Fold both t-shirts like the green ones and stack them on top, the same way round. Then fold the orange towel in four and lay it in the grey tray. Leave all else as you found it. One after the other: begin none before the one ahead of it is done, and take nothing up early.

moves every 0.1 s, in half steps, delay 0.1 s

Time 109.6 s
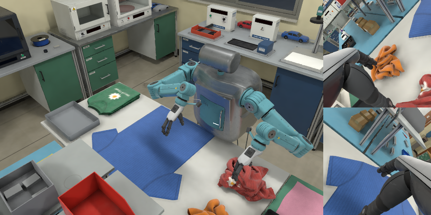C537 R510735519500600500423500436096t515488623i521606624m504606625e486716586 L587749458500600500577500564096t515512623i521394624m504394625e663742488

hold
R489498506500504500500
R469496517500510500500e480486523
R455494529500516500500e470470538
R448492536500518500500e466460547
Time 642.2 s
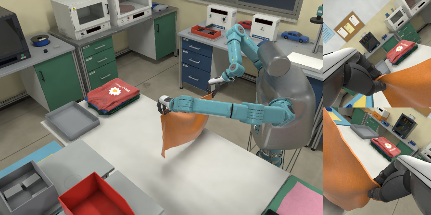C537 R569733593482598488412490547000t515537625i522550626m504549626e611661654 L497705517478593529565536433000t514463625i521452625m504453625e591678476

R502460502520514499500e499492467 L483546489490486496500
R500464502518514499500 L485544492490488496500i497521489
R498466500514512500500t504536483 L489540494492490497500
R498470500512510500500 L492534497494490497500
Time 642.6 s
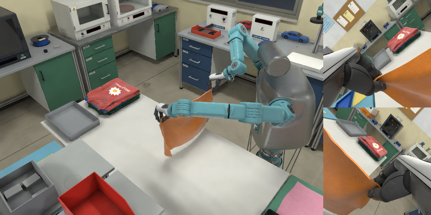C537 R569725595483598505418483554000t515537625i522550626m504549626e612658646 L493716515479596520572529438000t514463625i521452625m504453625e590679478

R498482502508506499500 L496520497496494497500
R500494500
hold
L500500500
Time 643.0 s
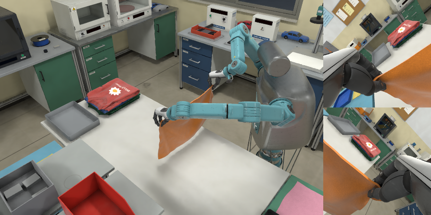C537 R569720595483598512420480557000t515537625i522550626m504549626e613657643 L492720514480597517576526440000t514463625i522452625m504453625e589679478

hold
hold
hold
hold
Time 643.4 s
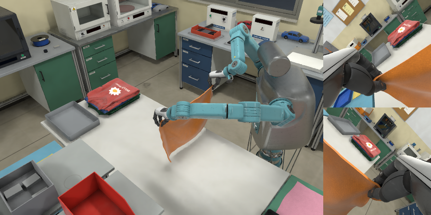C537 R569721595483598512420480557000t515537625i522550626m504549626e613657643 L492720514480597517576526440000t514463625i522452625m504453625e589679478

hold
hold
hold
hold
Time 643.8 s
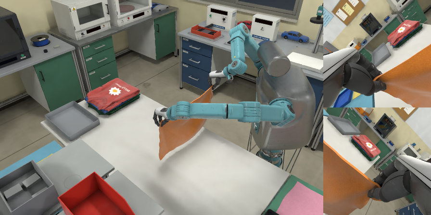C537 R569721595483598512420480557000t515537625i522550626m504549626e613657643 L492720514480597517576526440000t514463625i522452625m504453625e589679478

hold
hold
hold
hold
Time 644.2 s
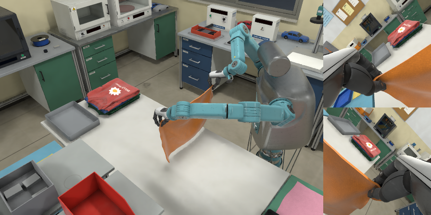C537 R569721595483598512420480557000t515537625i522550626m504549626e613657643 L492720514480597517576526440000t514463625i522452625m504453625e589679478

hold
hold
hold
hold
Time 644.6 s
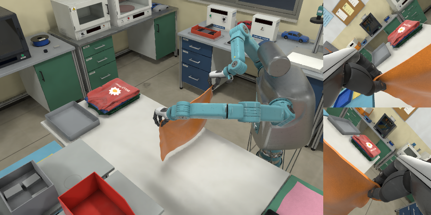C537 R569721595483598512420480557000t515537625i522550626m504549626e613657643 L492720514480597517576526440000t514463625i522452625m504453625e589679478

hold
hold
hold
hold
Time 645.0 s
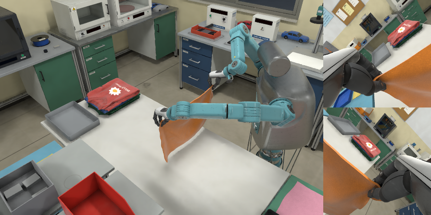C537 R569721595483598512420480557000t515537625i522550626m504549626e613657643 L492720514480597517576526440000t514463625i522452625m504453625e589679478

hold
hold
hold
hold
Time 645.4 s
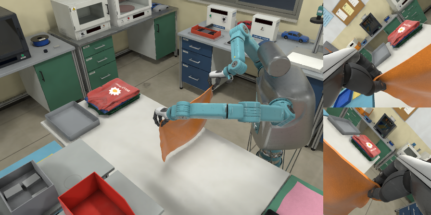C537 R569721595483598512420480557000t515537625i522550626m504549626e613657643 L492720514480597517576526440000t514463625i522452625m504453625e589679478

hold
hold
hold
hold
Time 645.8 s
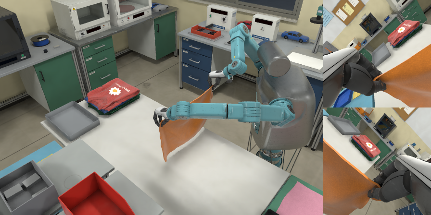C537 R569721595483598512420480557000t515537625i522550626m504549626e613657643 L492720514480597517576526440000t514463625i522452625m504453625e589679478

hold
hold
hold
hold
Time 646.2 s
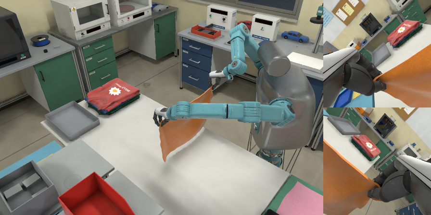C537 R569721595483598512420480557000t515537625i522550626m504549626e613657643 L492720514480597517576526440000t514463625i522452625m504453625e589679478

hold
hold
hold
hold
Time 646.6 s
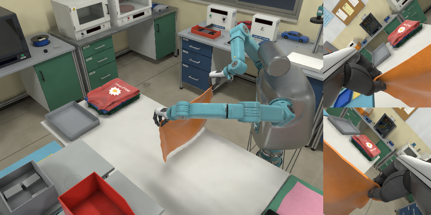C537 R569721595483598512420480557000t515537625i522550626m504549626e613657643 L492720514480597517576526440000t514463625i522452625m504453625e589679478

hold
hold
hold
hold
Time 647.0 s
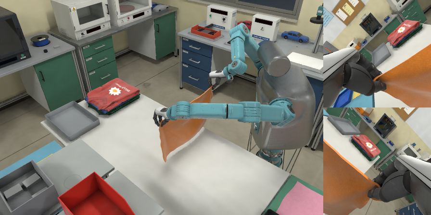C537 R569721595483598512420480557000t515537625i522550626m504549626e613657643 L492720514480597517576526440000t514463625i522452625m504453625e589679478

hold
hold
hold
R498500498 L501500496 B500500499
R499500496 L504500490500498500500 B500500497
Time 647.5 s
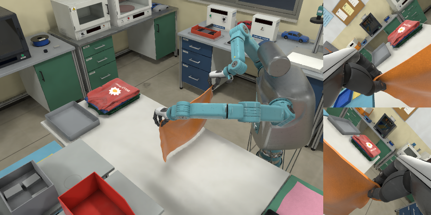C537 R569721595483598512420480557000t515537625i522550626m504549626e613657643 L492720514480597517576526440000t514463625i522452625m504453625e589679478

R499500494500498500500 L504500486 B500500495
R499500492 L506498485500498500500 B500500494
R498500488500496500500 L507498481500496500500 B500501492
R496500485500496500500 L508498477500496500500 B500501491
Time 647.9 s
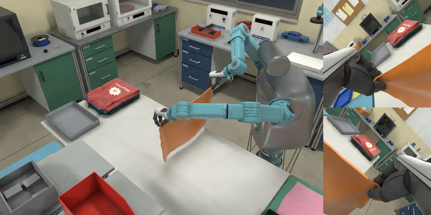C537 R569721595483598512420480557000t515537625i522550626m504549626e614657643 L492721514480597517576526440000t514463625i522452625m504453625e589679478

R497500483500494500500 L508500473500496500500 B500500489
R497500483500494500500 L509500469498494500500 B500500488
R497500483500494502500 L511500467498494500500e518502477 B500500487
R495500479500494500500 L514500464500494500500 B500501486
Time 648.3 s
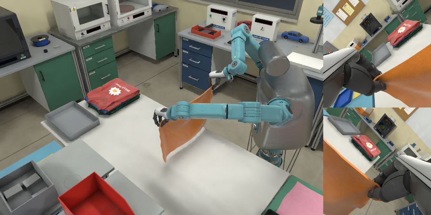C537 R569721595483598512420479557000t515537625i522550626m504549626e615657642 L492720514480597516576526440000t514463625i522452625m504453625e589678477

R496500475500494500500 L515500458500494500500 B500501484
R496500475500494500500 L515500456500494500500 B500501483
R496500477500492500500 L517500456500492500500 B500500482
R494500473500492500500 L517498454500492500500 B500500481
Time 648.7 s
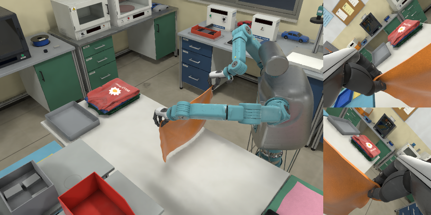C537 R569721595483598512420479557000t515537625i522550626m504549626e618658642 L492720513480597516576526440000t514463625i522452625m504453625e589678475

R495498471500492500500 L518500450500492500500 B500501480
R495498471500492500500e499498482 L517500446500492500500 B500501479
R493500468500490502500e499498482 L519500444500492500500 B500501478
R493500468498490502500e495502479 L521498445500490498500 B500501478
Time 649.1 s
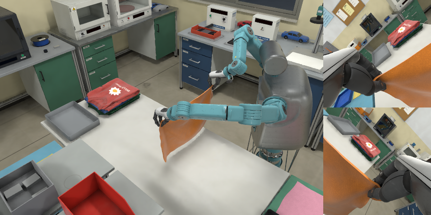C537 R569720595483598512420479557000t515537625i522550626m504549626e621659641 L492720514479596517576527440000t514463625i522452625m504453625e588678474

R495500469498490500500 L521500445500490498500 B500501477
R493500467500490500500 L519500442498490500500 B500500477
R493500467500490500500 L522500441498490500500 B500500477
R493500467500490500500 L522498441500490500500 B500501476
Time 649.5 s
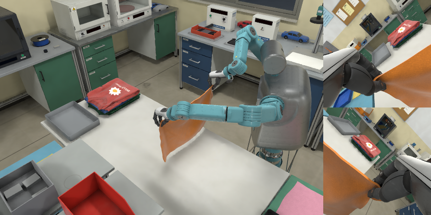C537 R569721595483598512420479557000t515537625i522550626m504549626e624659640 L492720514480597516576526440000t514463625i522452625m504453625e588678473

R494500465500490500500 L522500439500490500500e532514465 B500501475
R494500465500490500500 L520502438500490500500 B500501476
R493500467500490500500 L522500439500490500500 B500501476
R493500467500490502500 L524498441498492500500 B500501476
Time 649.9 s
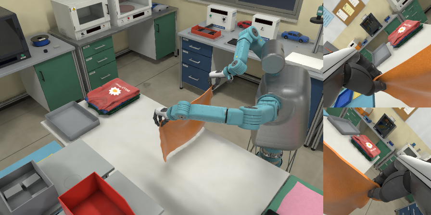C537 R569721595483598512420479557000t515537625i522550626m504549626e628660639 L492721514479596517576527440000t514463625i522452625m504453625e588681471

R494500465500490500500 L522500441498490498500 B500501476
R493498467500490500500 L520500440500490498500 B500501476
R493500467500490500500 L519500442500490500500 B500501477
R493500467500490500500e497500479 L521500445498492500500 B500501477
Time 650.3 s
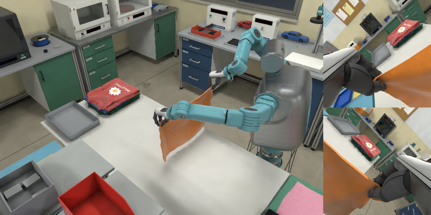C537 R569721595483598512420479557000t515537625i522550626m504549626e631662638 L492720514480597517576526440000t514463625i522452625m504453625e588683471

R495500469500492500500 L521498445498492500500e532506477 B500500478
R495498471500492502500 L519500446500492500500 B500500478
R495500471500492502500 L518500448500490500500 B500501479
R495500471498492500500 L516500450498490500500 B500501480
